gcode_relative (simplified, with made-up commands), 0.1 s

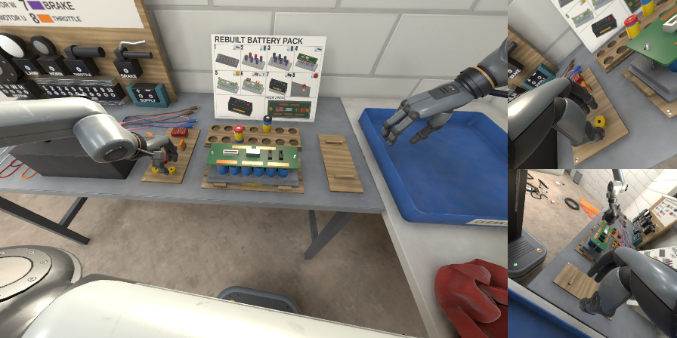R 533 -305 174, 0 0 -100, -11 99 0, 42, tips 17 18 124, 26 76 125, 6 76 125, -13 40 67. L 451 332 50, -1 0 -100, -100 -9 1, 36, tips 17 -21 124, 26 -73 125, 6 -74 124, -13 -40 66. Base. Head 9 52. Camera 125 12 496, 61 10 -78, 16 -99 0

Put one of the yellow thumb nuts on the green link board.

T1 G91 G1 X0.0 Y0.0 Z0.0 A0.0 B0.0 C0.0 S42.2
T2 G91 G1 X-0.1 Y0.4 Z-5.9
